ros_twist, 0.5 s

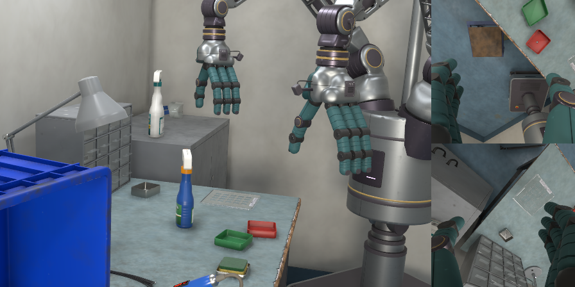R 697 -295 315, -1 4 -100, 7 100 4, 187, tips 0 -109 232, 37 106 235, 0 106 235, -37 106 235. L 752 365 274, 0 0 -100, 0 -100 0, 202, tips 0 120 232, 37 -117 234, 0 -117 234, -37 -117 234. Camera 1766 1417 578, -53 -83 -20, -85 53 5

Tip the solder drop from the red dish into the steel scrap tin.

right_twist: {linear: {x: 0.038, y: 0.165, z: -0.063}, angular: {x: 0.33, y: 0.11, z: -0.56}}
right_gripper: {position: 0.152}
right_thumb: {thumb_x: 0.000, thumb_y: 0.023, thumb_z: 0.000}
right_index: {index_x: 0.000, index_y: -0.043, index_z: -0.001}
right_middle: {middle_x: 0.000, middle_y: -0.043, middle_z: -0.001}
right_ring: {ring_x: 0.000, ring_y: -0.043, ring_z: -0.001}
left_twist: {linear: {x: -0.001, y: 0.084, z: 0.000}, angular: {x: 0.00, y: 0.00, z: 0.00}}
left_gripper: {position: 0.202}
left_thumb: {thumb_x: 0.000, thumb_y: 0.000, thumb_z: 0.000}
left_index: {index_x: 0.000, index_y: 0.000, index_z: 0.000}
left_middle: {middle_x: 0.000, middle_y: 0.000, middle_z: 0.000}
left_ring: {ring_x: 0.000, ring_y: 0.000, ring_z: 0.000}
